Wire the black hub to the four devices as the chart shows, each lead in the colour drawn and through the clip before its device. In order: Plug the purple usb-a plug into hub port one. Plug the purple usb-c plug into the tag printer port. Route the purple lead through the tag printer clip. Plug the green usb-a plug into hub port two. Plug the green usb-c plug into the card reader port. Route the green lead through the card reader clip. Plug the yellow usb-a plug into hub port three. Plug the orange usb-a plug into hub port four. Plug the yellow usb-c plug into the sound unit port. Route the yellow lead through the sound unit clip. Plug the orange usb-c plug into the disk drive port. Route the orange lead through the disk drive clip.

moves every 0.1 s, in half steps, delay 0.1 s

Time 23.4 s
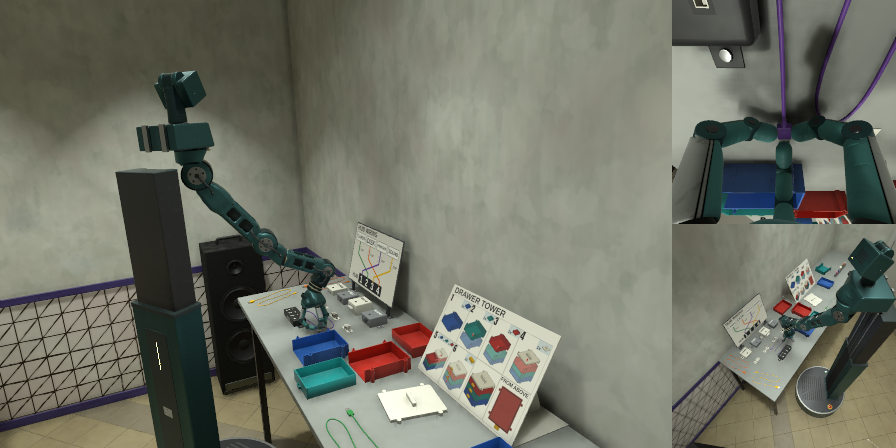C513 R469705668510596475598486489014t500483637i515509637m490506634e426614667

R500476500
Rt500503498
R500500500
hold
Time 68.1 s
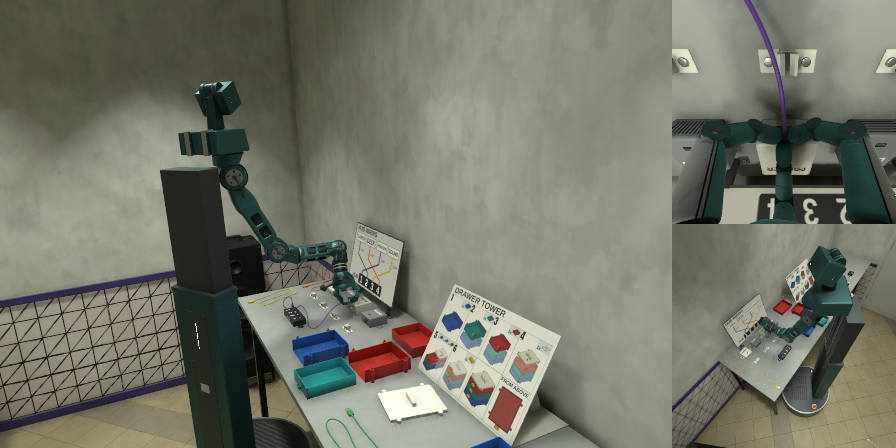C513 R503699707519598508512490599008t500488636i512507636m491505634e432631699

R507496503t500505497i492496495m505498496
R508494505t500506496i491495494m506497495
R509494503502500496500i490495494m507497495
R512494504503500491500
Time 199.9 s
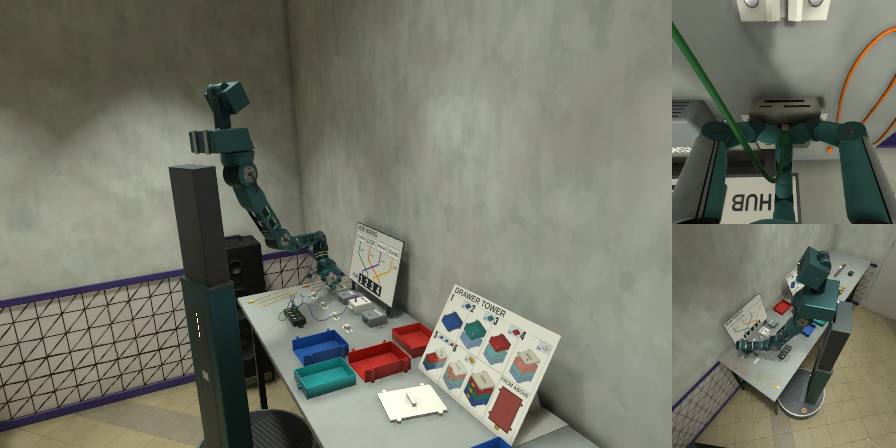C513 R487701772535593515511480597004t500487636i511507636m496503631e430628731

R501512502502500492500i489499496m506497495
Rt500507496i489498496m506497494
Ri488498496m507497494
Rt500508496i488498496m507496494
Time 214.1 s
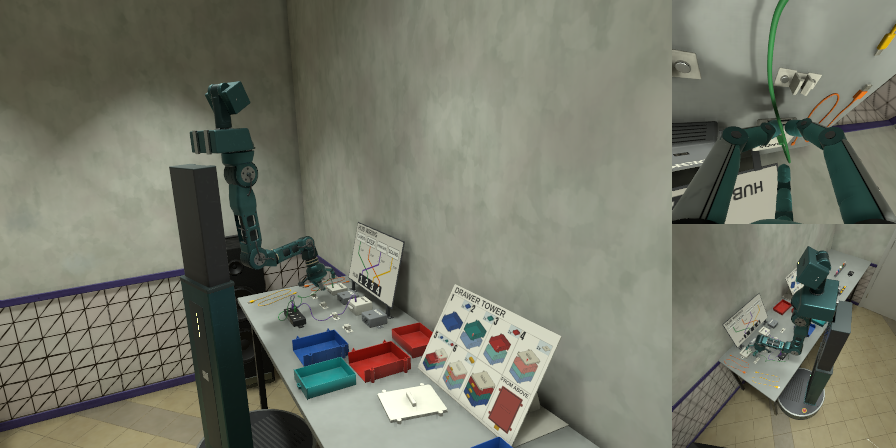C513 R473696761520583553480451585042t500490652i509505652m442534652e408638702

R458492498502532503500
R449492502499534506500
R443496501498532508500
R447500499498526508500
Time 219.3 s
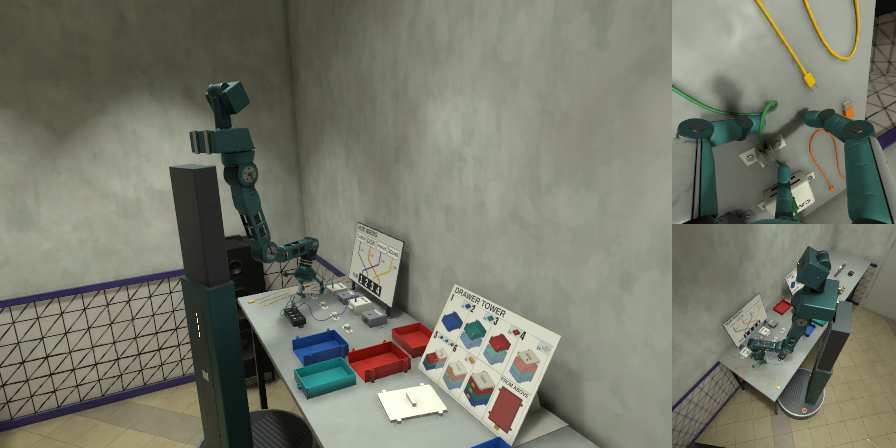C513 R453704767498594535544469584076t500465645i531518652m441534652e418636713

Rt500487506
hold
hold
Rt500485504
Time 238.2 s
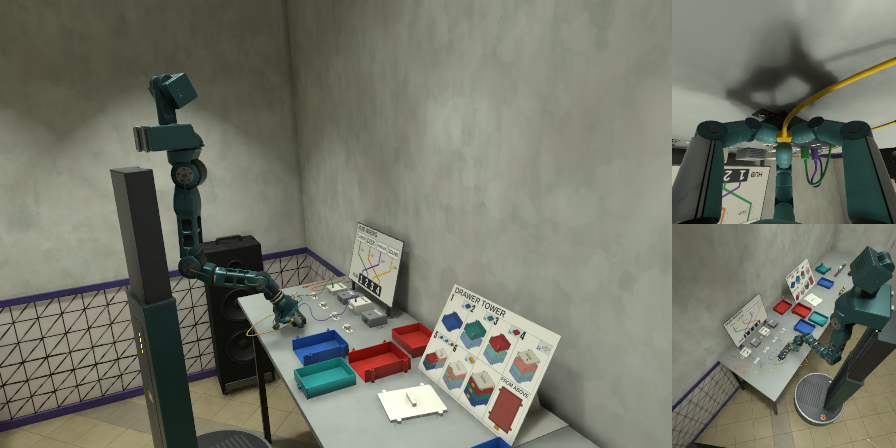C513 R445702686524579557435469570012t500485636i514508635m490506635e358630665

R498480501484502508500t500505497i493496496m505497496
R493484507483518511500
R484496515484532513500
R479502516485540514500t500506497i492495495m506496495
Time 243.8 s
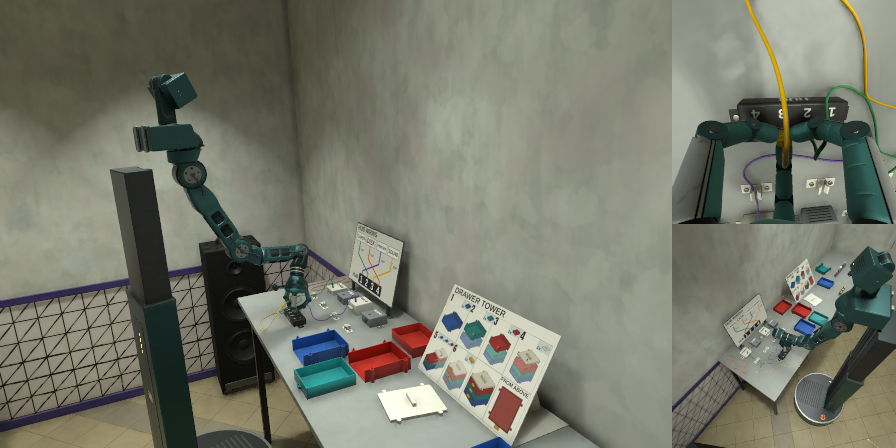C513 R447698699492599506513495599010t500485636i514508636m493504633e398623682

hold
R503500501499500510500t500509495i488493492m506497496
R503500501498498518500t500510494i487492491m507496495
R503500501498498523500t500511493i486492490m507496494
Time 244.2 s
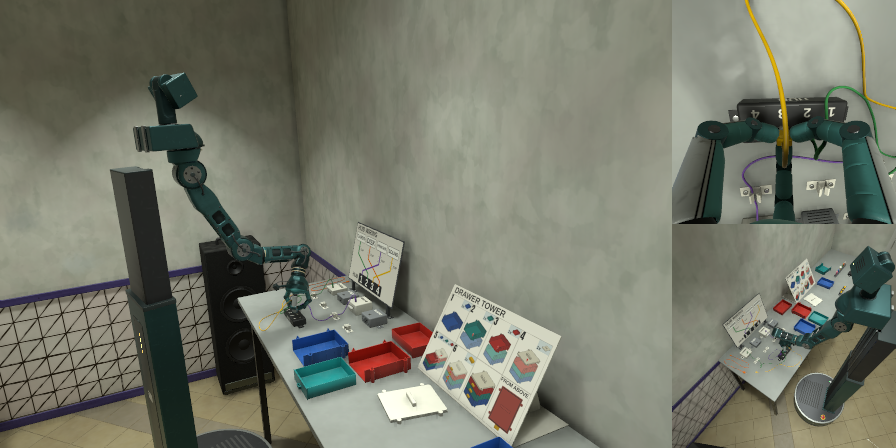C513 R447698699487599505513496599010t500485637i514508636m494504633e400622683

R503502501497500521500m508496494
R504504502499500513500
R506506501
R506506501
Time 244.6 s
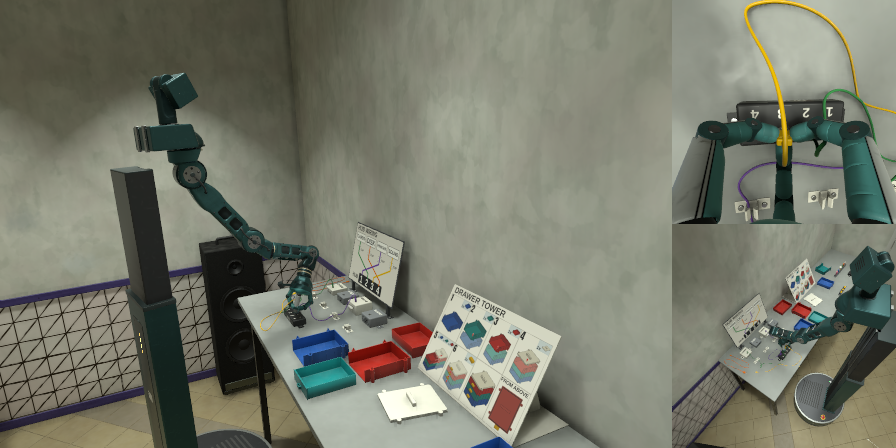C513 R447699699475597504513499599009t500485637i514508637m494504633e410615687

R506504501
R507506503
R509506503500500500500
R511506502
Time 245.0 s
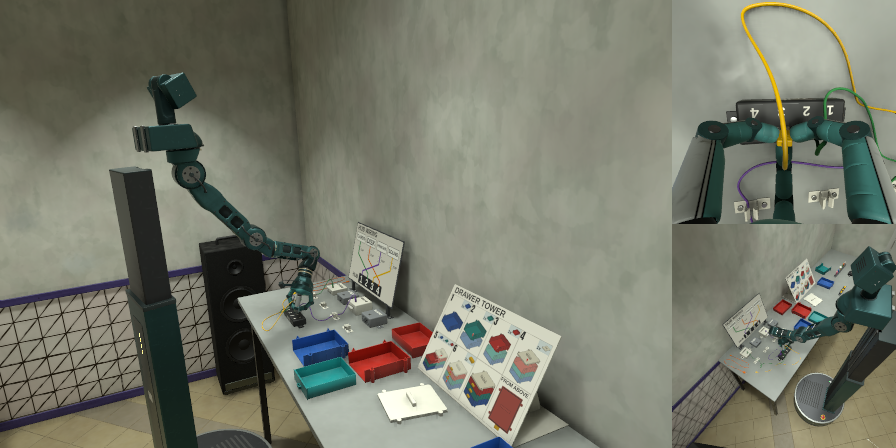C513 R448699699475597504513499599010t500485636i514508636m493504633e412613688

R509504503
R508504502
R509504499
hold
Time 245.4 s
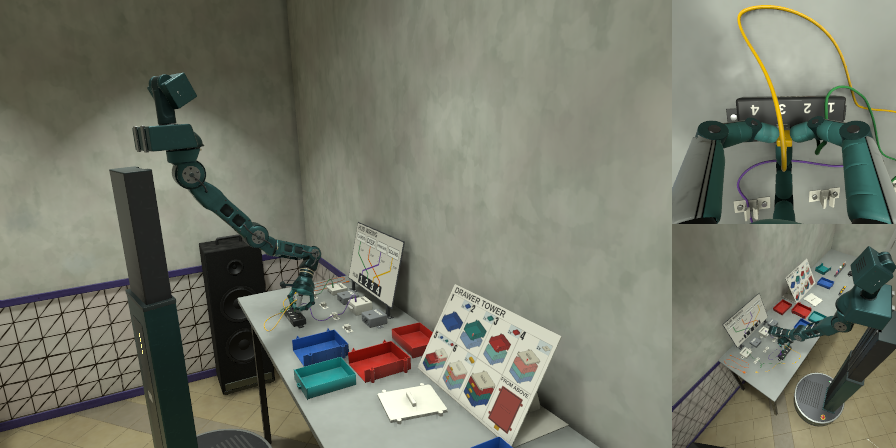C513 R449699700474597504513499599010t500485637i514508636m494504633e414612689

R509504496
hold
hold
R508504497
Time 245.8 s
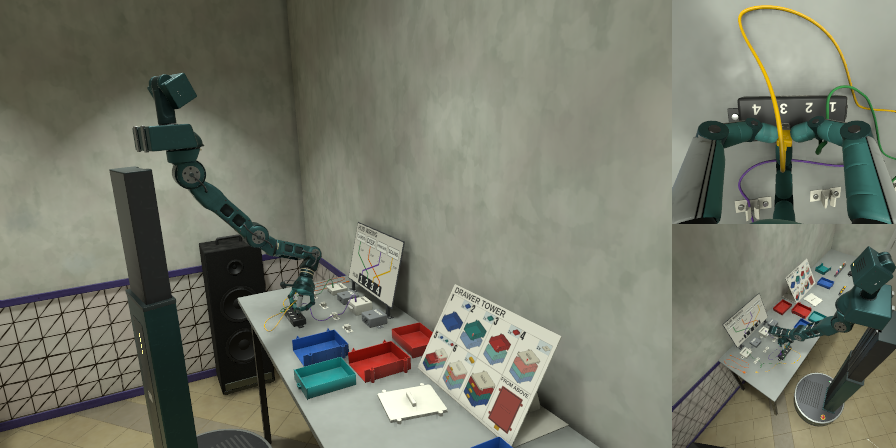C513 R449699699474596504513499599010t500485637i515509636m494504633e415611689

hold
hold
hold
R505504497502502489500
R502504496506502480500
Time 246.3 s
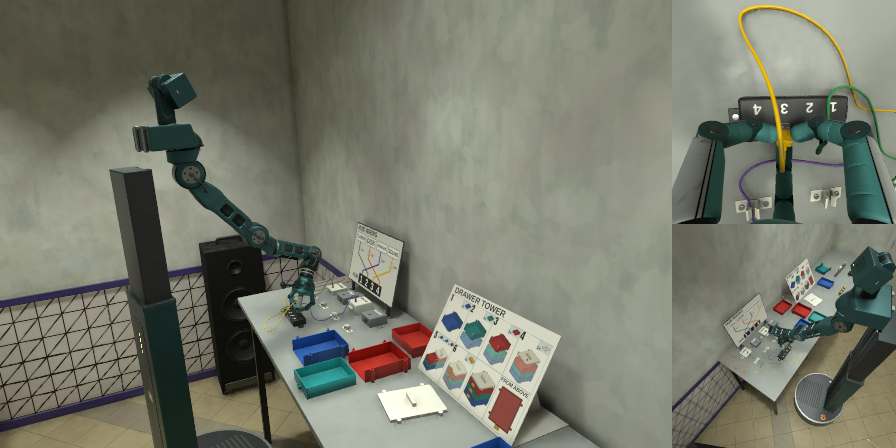C513 R449699699474596504513499599010t500485637i515509636m494504633e415611689

R499502496505502482500
R501502497501502487500
R502502499497502488500
R503502501495500484500t500510494i486492491m506496495
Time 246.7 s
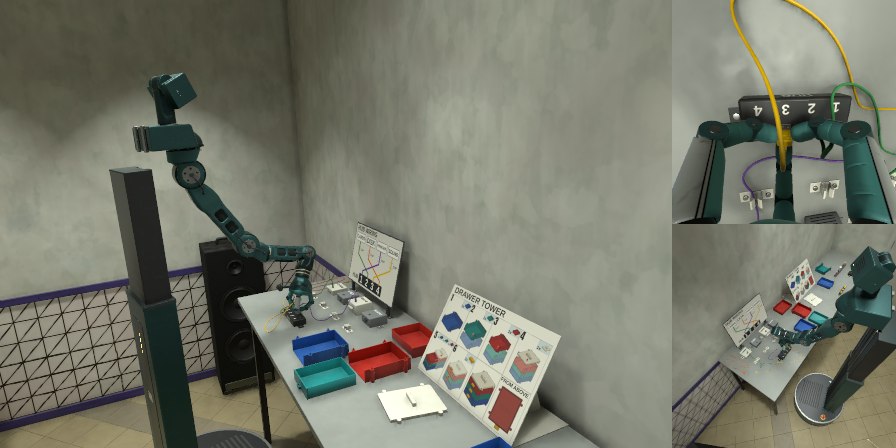C513 R449699699485599507514495599010t500485637i515509636m494504633e405619684

R501504502494500483500
R501504502492502481500
R499504503494502483500
R499506503496500486500t500509494i487492492
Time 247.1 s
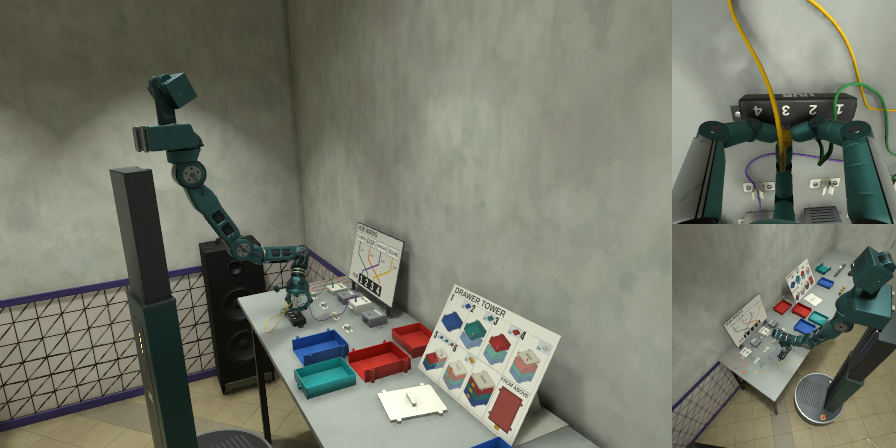C513 R449699699496600503514498599010t500485637i515509636m494504634e399622683

R502508503499500491500m506497496
R501508502500500493500
hold
hold
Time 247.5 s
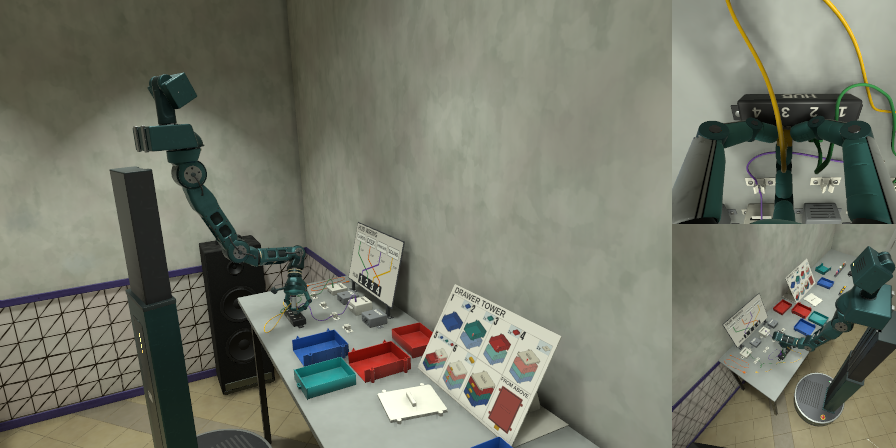C513 R448700699503600501514498599010t500485637i515509637m494504634e395624683

hold
R504508502500500500500
R502512503
R502516503500500500500
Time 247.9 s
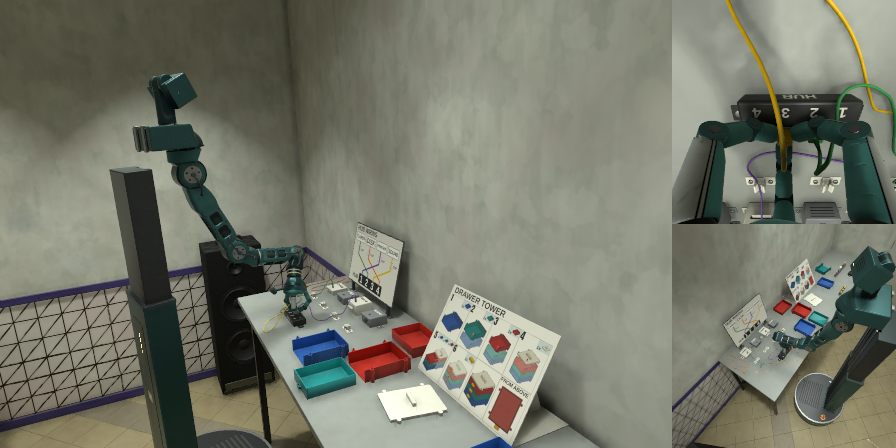C513 R448700699503600501514498599010t500485637i515509637m494504634e395624683

R502518503
R502520503t500510494i486492491m506496495
R502520503
R502522503t500511493i485491490m507496494
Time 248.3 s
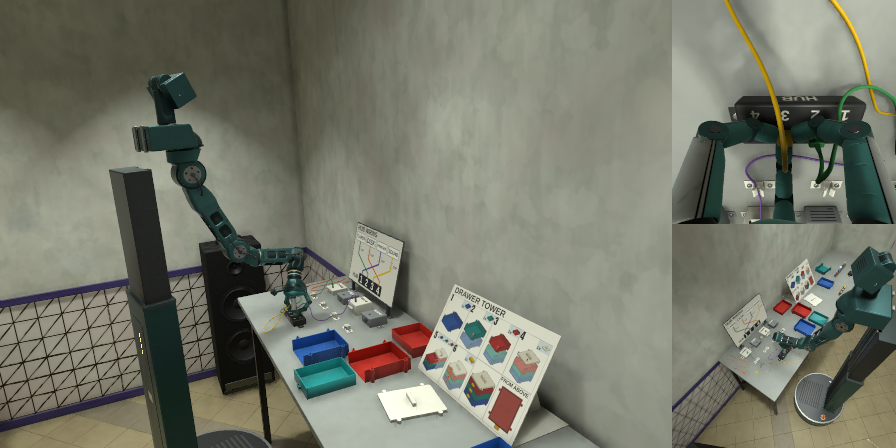C513 R448702699503600501514499599010t500485636i515509636m494504633e396623683

R502524503t500512492i483490489m509495493
R502524503t500514492i481489488m511494492
Rt500516490i479488485m513492490
Rt500517489i478487483m514492488
hold
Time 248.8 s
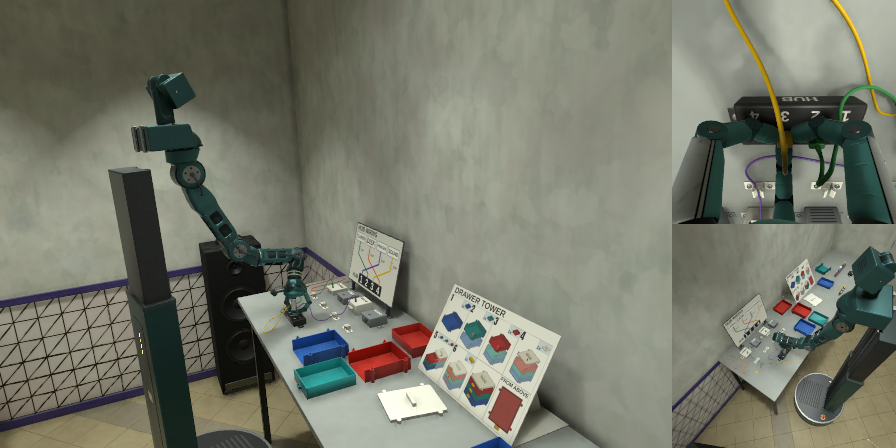C513 R448702699503600501514499599010t500485635i515509635m494504632e397623684

hold
R502518503
R502512503m515492488
R502508503
R502504503i478487483
Rt500516489i478488484m514492488
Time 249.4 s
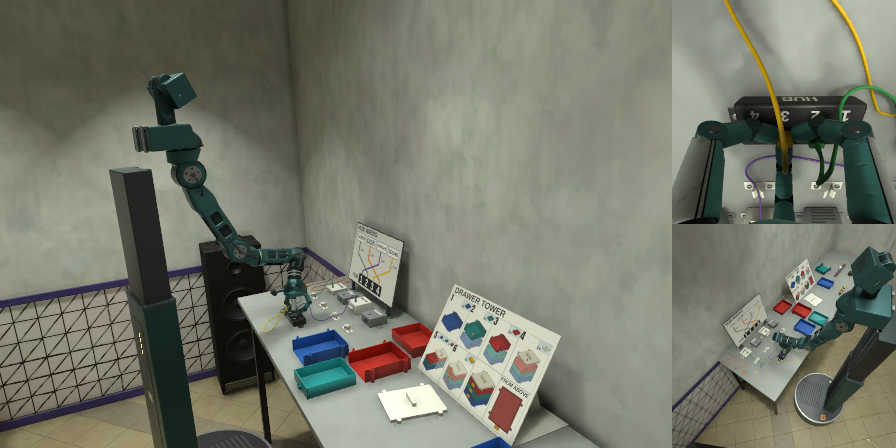C513 R448702699503600501514499599010t500485636i515509636m494504632e396623683

Rt500515490i479488485m513493489
Rt500514490i481489486m512493490
Rt500513491i482489487m511494491
Rt500510494i486492491m508496494
R502504503t500503498i495497497m503498498
Rt500499500i500500501m499500500
R502502503i501501500
R501498502t500498500i502501500m498501500
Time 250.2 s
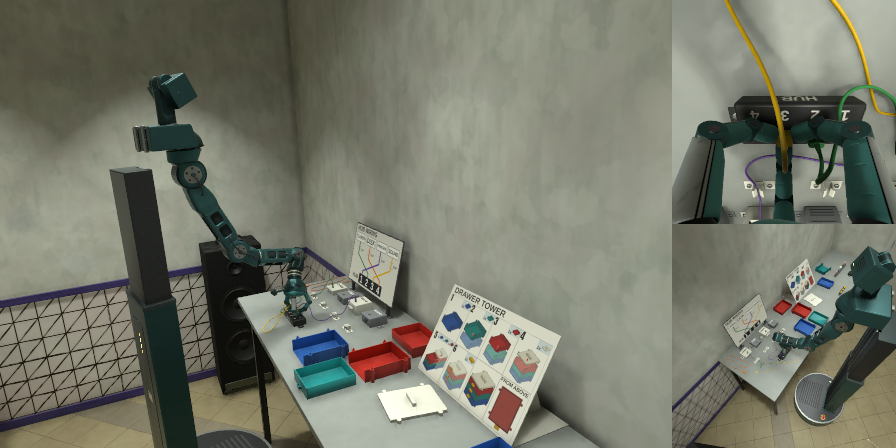C513 R448702699503600501514499599010t500484636i515509636m494504633e396623683

R501488502t500497500i502501500m497502500
R501478502501500497500t500494500i505503500m493504501
R502468503506500484500t500494500i507504500m490506503
R505462504514500470500t500496500m491505503
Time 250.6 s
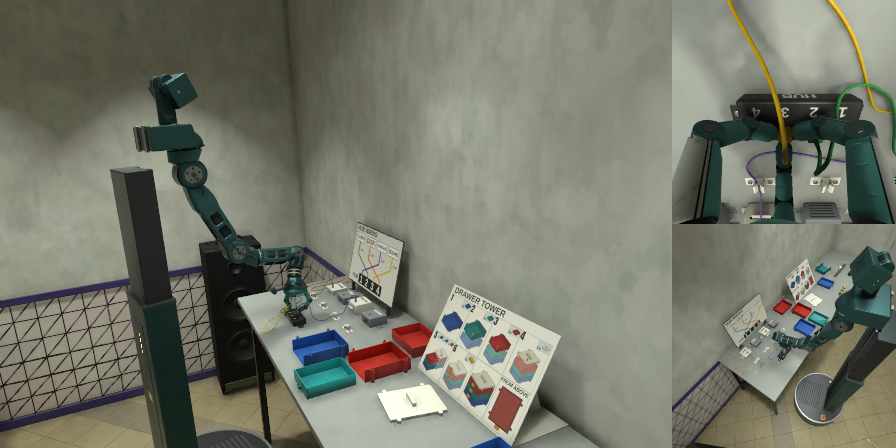C513 R448700699504600501513498599017t500481636i518510637m491505633e394624682

R505460504515500461500t500499500i505503500m493504502
R504462502515500464500i501500500
R504470502511500476500i497498500m498501501
R501482502
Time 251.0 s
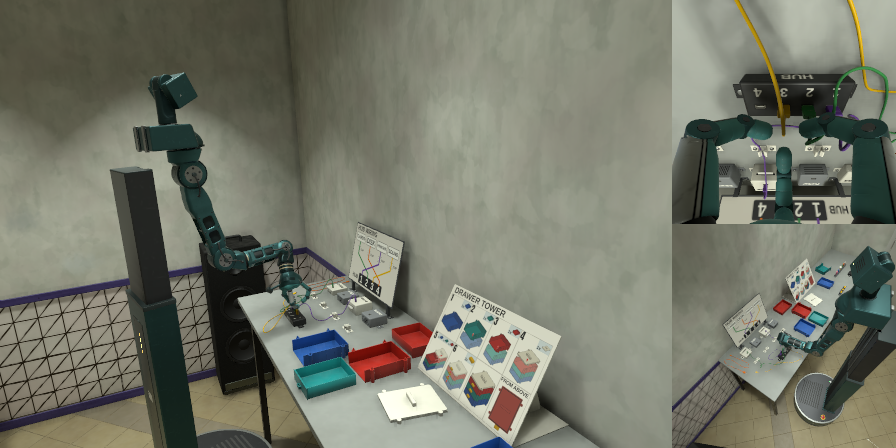C513 R450691700528595511511485598031t500477637i524514637m481511636e381629675

Ri495497499
R502498499
Ri496498498
R500498500
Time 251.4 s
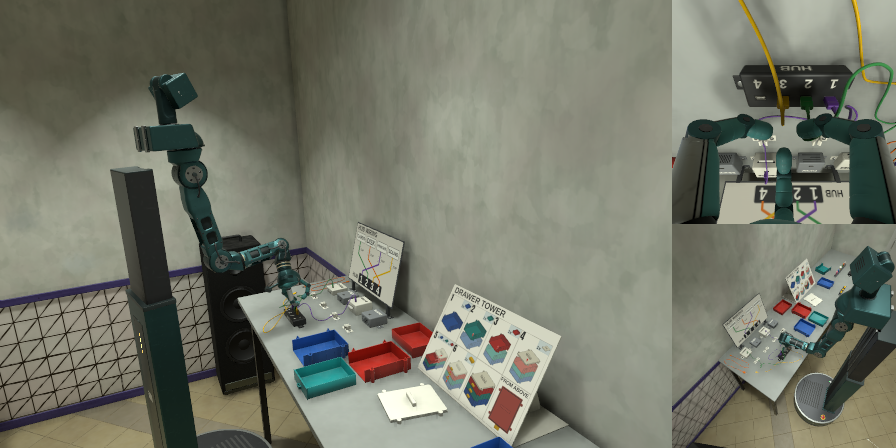C513 R450689700532594513511483598030t500477637i521512637m481511637e379629674

Ri497498498
hold
hold
hold
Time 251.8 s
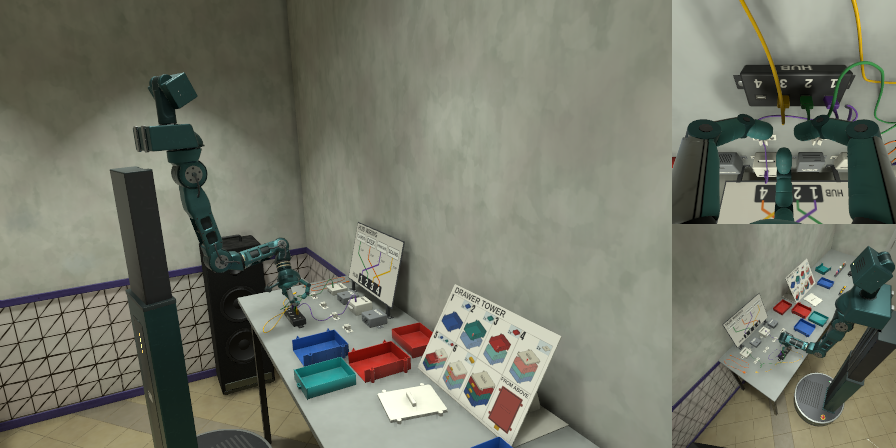C513 R450689700532594513511483598028t500477637i518510636m480511637e379629674

R493490471i501500500
R484484439498502501500
R468498404498502504500
R457518382497500507500i501501501
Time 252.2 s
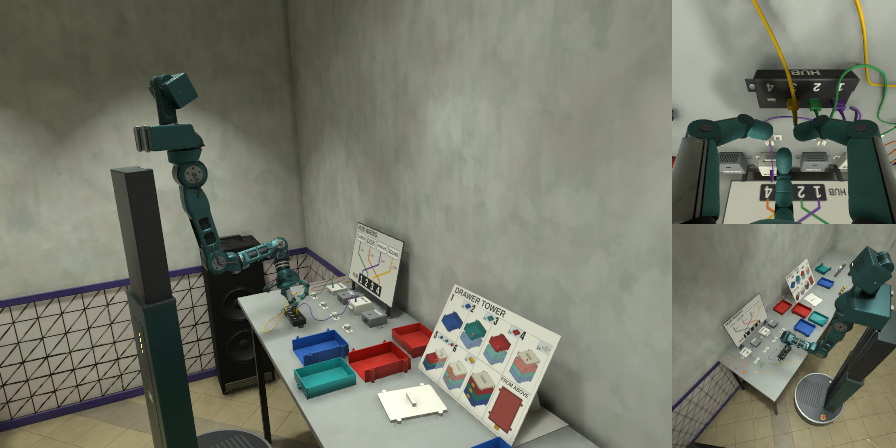C513 R449687694531594513511483598028t500477637i518510636m480511637e376630671

R451542381495500508500
R452562397495500508500
R456576426495500510500
R463578457495500510500
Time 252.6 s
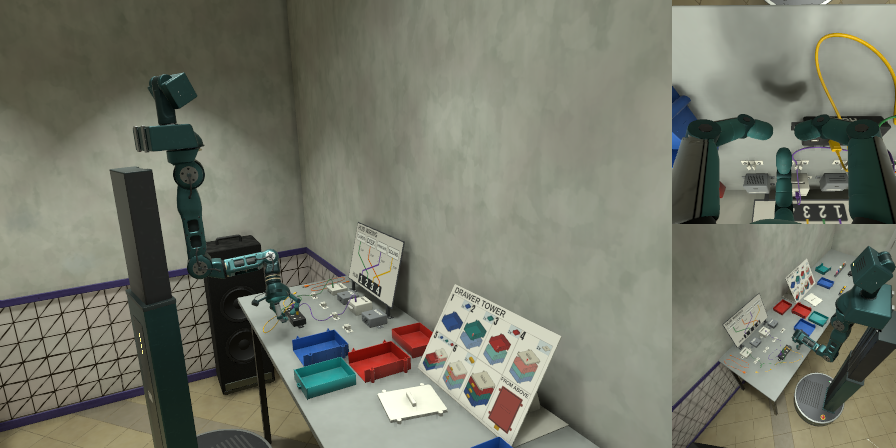C513 R439695670526596511512486598028t500477637i519511636m480511637e363631664

R474562486495500508500
R480540510
R478518540
R472506563
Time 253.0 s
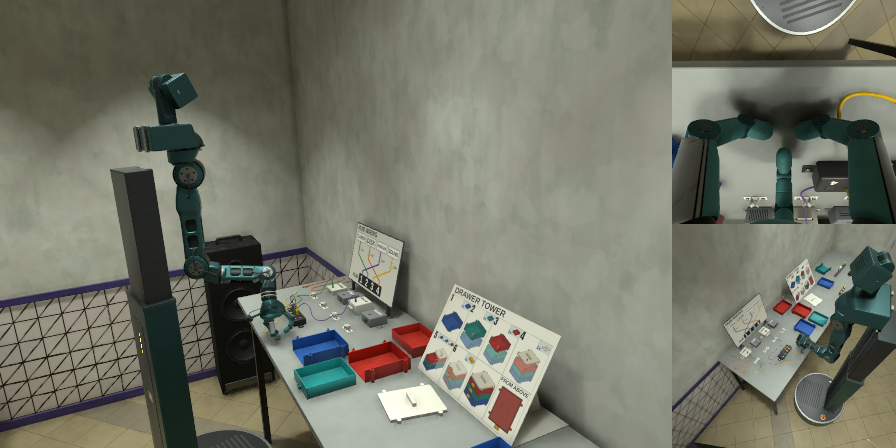C513 R433708665520598509512489599028t500477637i519511636m480511637e362631664

R468500576
R470500575
R478498555
R489492531
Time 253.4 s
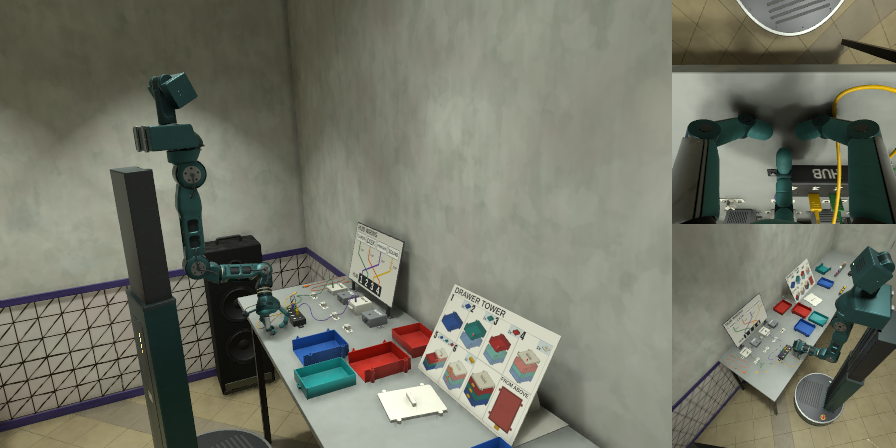C513 R426709680521597508513490599028t500477636i519511636m480511637e362631663

R498474511503500498500
R503454498505504492500
R508432495505516490500
R513416501506530487500
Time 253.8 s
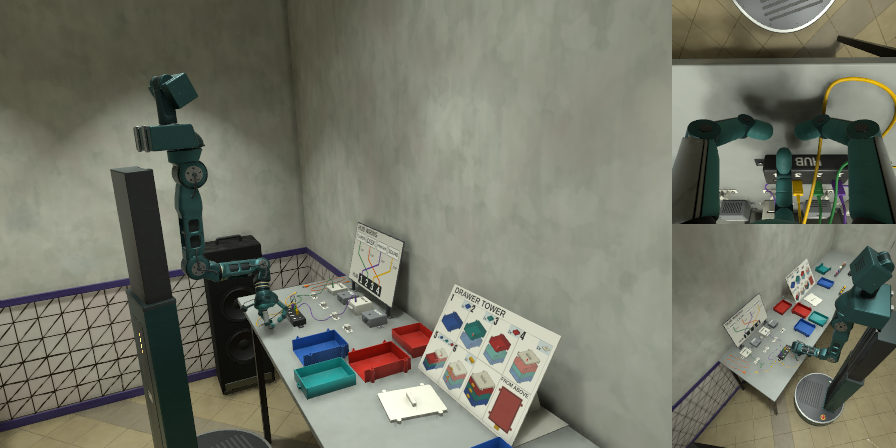C513 R425703684523597509513488598028t500477636i519511636m480511637e360630661

R514412515507536478500
R517420522510536472500
R511452517509524480500
R504484507
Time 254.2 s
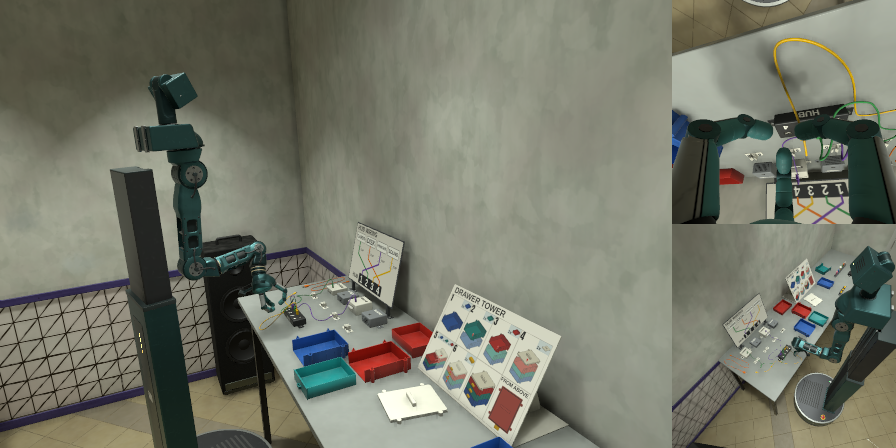C513 R429685686540591507534478592028t500477636i519511636m480511637e358630660

hold
hold
hold
hold
R504488502502498496500
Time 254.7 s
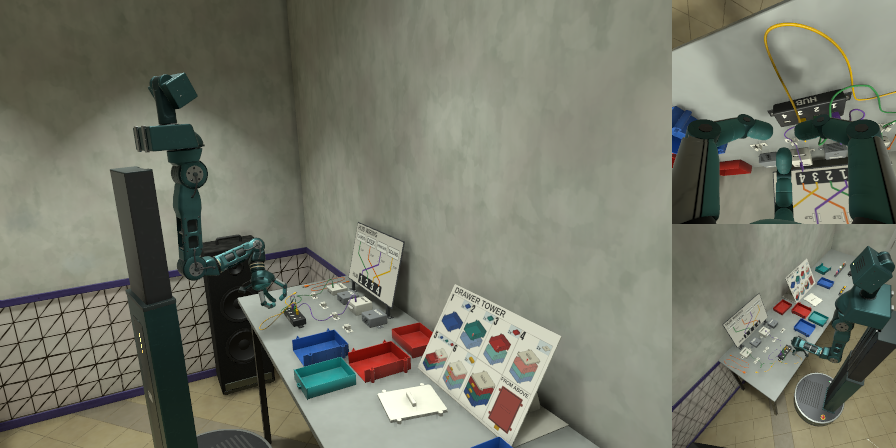C513 R429683687543590507537476590028t500477636i519511636m480511637e358630659

R505476504503496493500
R501474502503494493500
R496478498502494496500
R495484496501496497500
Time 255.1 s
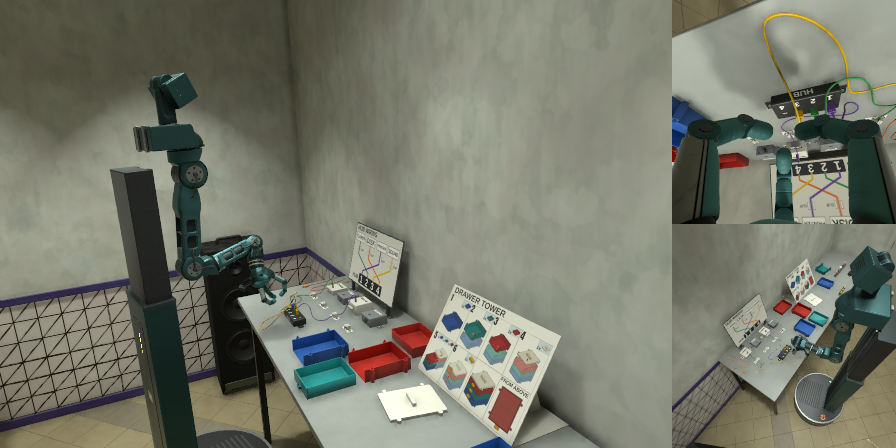C513 R430678687546588510533473590028t500477636i519511636m480511637e357630658

R498490497
hold
hold
hold
B503500501
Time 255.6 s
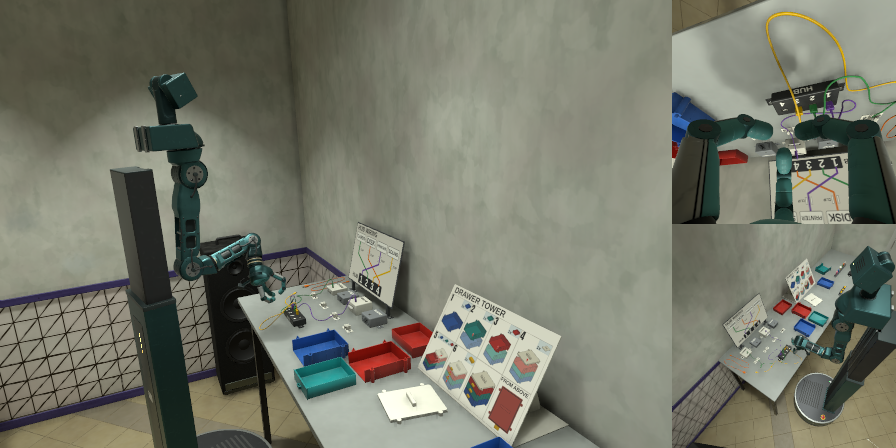C513 R430677687547588511532472591028t500477636i519511636m480511637e356630657

B513500503
B527500507
B541500511
B551501514
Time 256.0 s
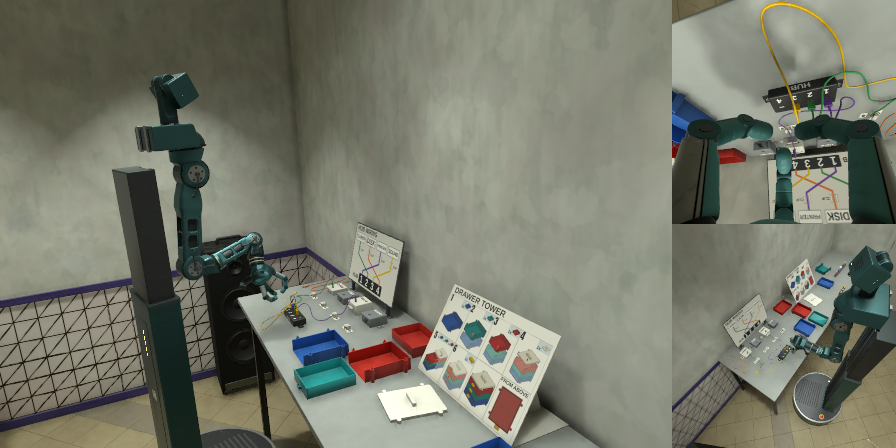C513 R433676690547587511531472591028t500477636i519511636m480511637e360630661

B558501516
B560501515
B560501514
B555501513
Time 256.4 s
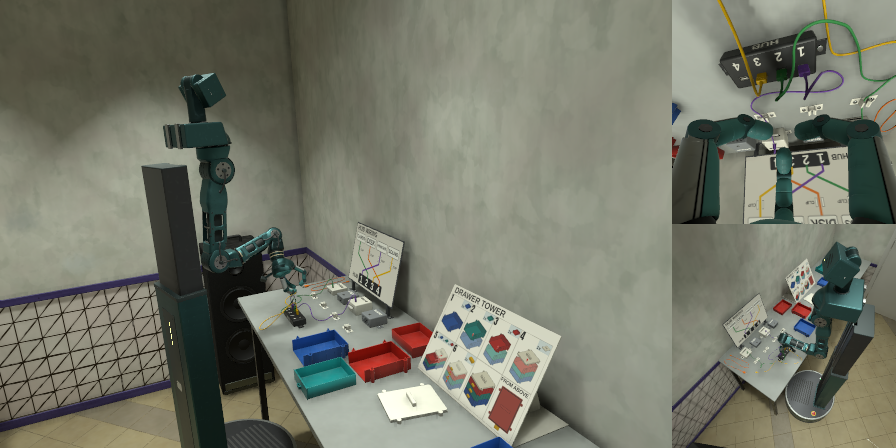C513 R451677709546588513527472592028t500477636i519511636m480511637e379630676

B547501511
B536500508
B524500505
hold
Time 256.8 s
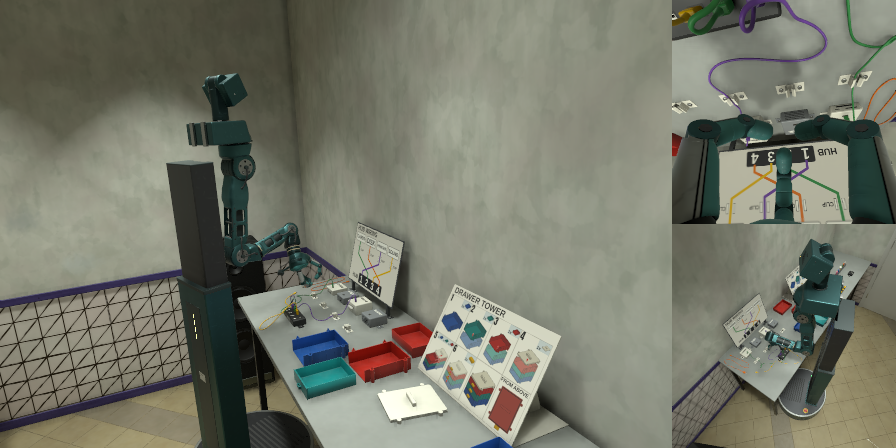C513 R466677726545588514524473593028t500477636i519511636m480511637e394630690

hold
hold
hold
hold
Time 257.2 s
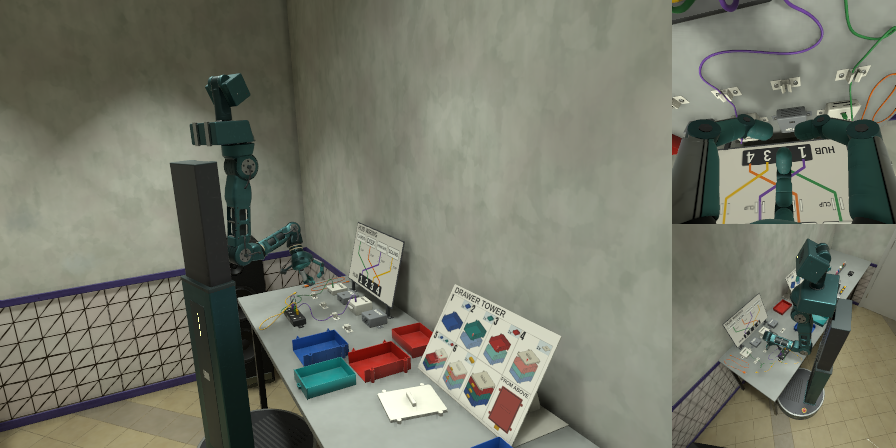C513 R467676727546588515523472593028t500477636i519511636m480511637e396630692

hold
hold
hold
hold
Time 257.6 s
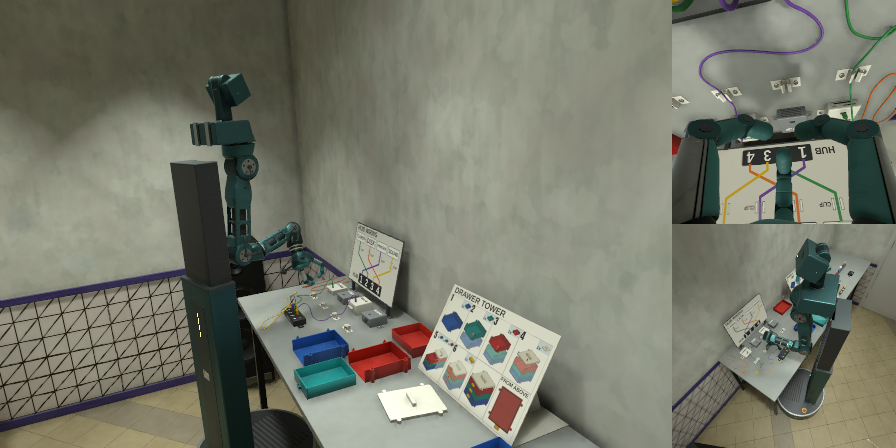C513 R467677728545588515523472593028t500477636i519511636m480511637e396630691

R514492529508506490500
R534488566515516483500
R542488594525526484500
R540492605532536486500
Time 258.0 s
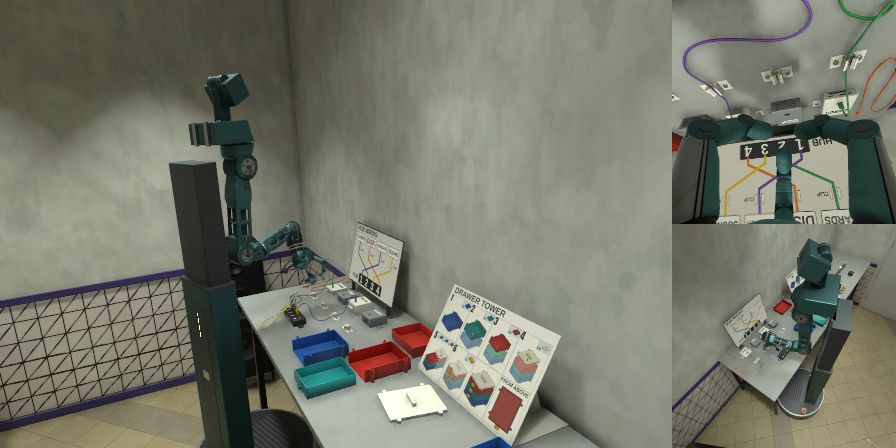C513 R470675734552584517526465590028t500477636i519511636m480511637e399630694

R529496603533544493500
R518500593534548501500
R507504577533548507500
R498508563528548510500
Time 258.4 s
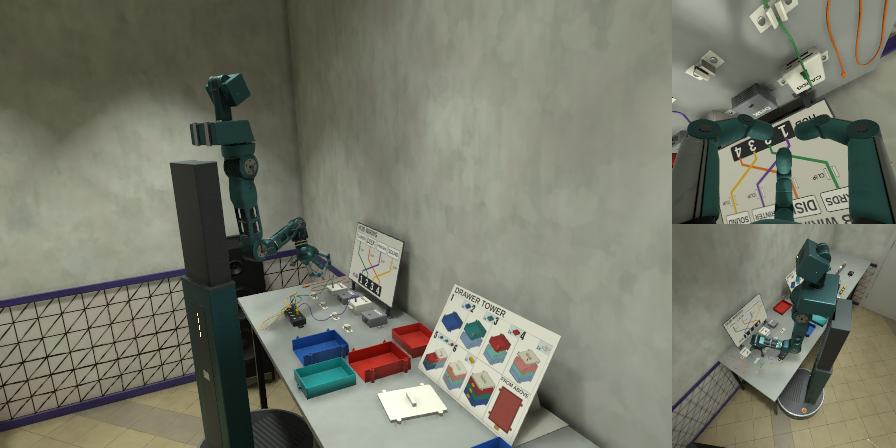C513 R477674756562576518549445567028t500477636i519511636m480511637e410630706

R490512554524552518500
R484514549521556525500
R477514541517556527500
R471512533513556527500
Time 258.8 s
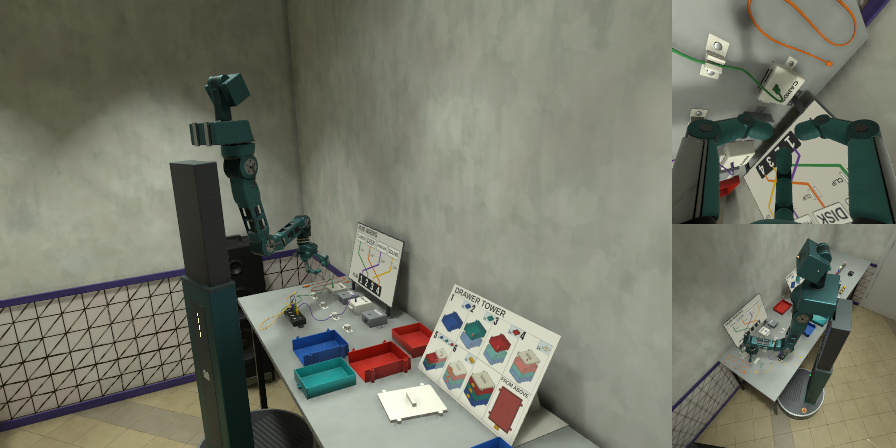C513 R475677768558581508576443532028t500477636i519511636m480511637e417628716

R467510526507556529500
R464506521501554531500
R462502515496552531500
R462498511494552530500
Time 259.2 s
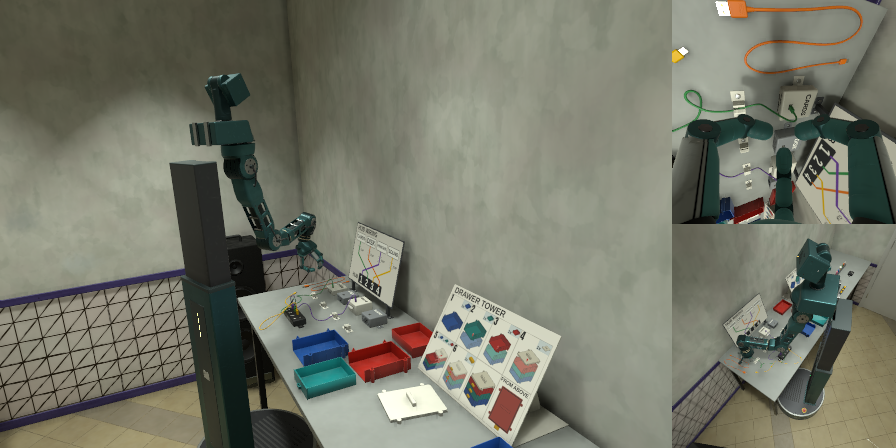C513 R467679774540591492591460494028t500477636i519511636m480511637e423625724

R459494507490552528500
R459490503486552526500
R459488503485552524500
R465490508486554519500
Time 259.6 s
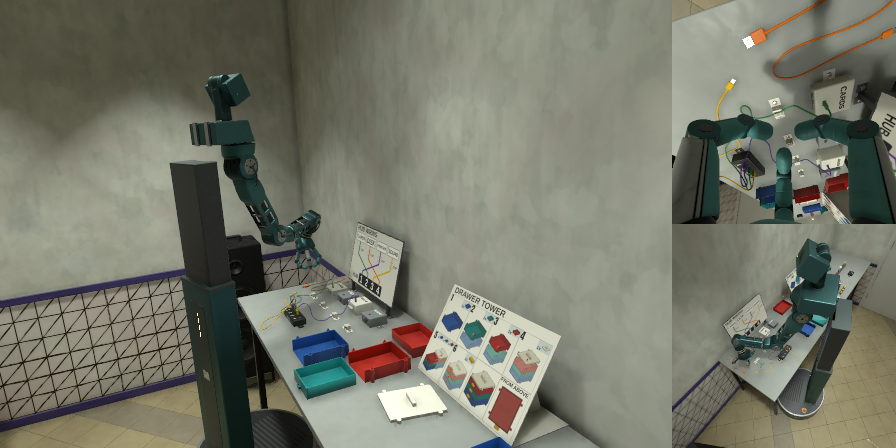C513 R458678775513596474589477460028t500477636i519511636m480511637e427622730

R473498525493558512500
R481510541501560504500
R486518548506562501500
R487524546506562498500
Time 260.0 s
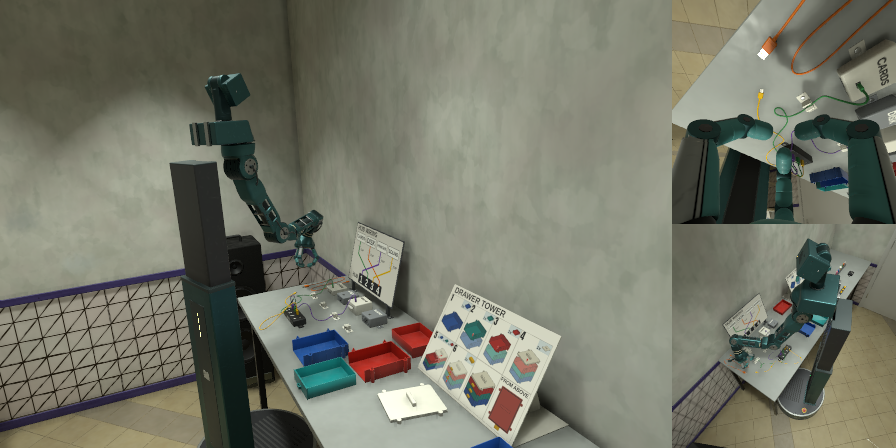C513 R451678780491594468567482428028t500477636i519511636m480511637e429621733

R490532540505562497500
R491540534505560497500
R492546524505558497500
R495550518505552497500
